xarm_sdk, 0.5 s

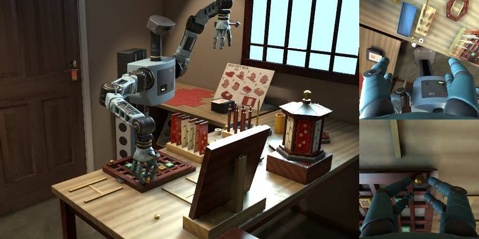R 370 -656 47, 1 0 -100, -33 -94 0, 31, tips 19 -22 131, 19 25 131, -19 19 131, -19 -19 131. L 396 113 503, 0 0 -100, 0 -100 0, 112, tips 19 66 131, 19 -66 131, -19 -66 131, -19 66 131. Base. Camera 1138 -1913 765, -42 86 -30, 90 44 2
right.set_servo_cartesian([369.6, -655.7, 47.1, -179.8, -0.3, -19.6])
right.set_gripper_position(235)
right.move_thumb(18.6, -22.0, 130.8)
right.move_index(18.6, 25.1, 131.1)
right.move_middle(-18.6, 18.6, 131.3)
right.move_ring(-18.6, -18.6, 131.0)
left.set_servo_cartesian([395.8, 113.4, 503.3, -179.9, 0.1, 0.0])
left.set_gripper_position(850)
left.move_thumb(18.6, 66.1, 131.0)
left.move_index(18.6, -66.1, 131.0)
left.move_middle(-18.6, -66.1, 131.0)
left.move_ring(-18.6, 66.1, 131.0)
base.move(0.0, 0.0, 0.0)

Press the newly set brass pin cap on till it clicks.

right.set_servo_cartesian([368.8, -656.3, 56.2, -179.8, -0.3, -19.6])
right.set_gripper_position(207)
right.move_thumb(18.6, -21.7, 130.8)
right.move_index(18.6, 21.5, 131.1)
right.move_middle(-18.6, 21.3, 131.2)
right.move_ring(-18.6, -22.2, 131.0)
left.set_servo_cartesian([395.8, 113.5, 503.3, -179.9, 0.1, 0.0])
base.move(0.1, 0.0, 0.0)
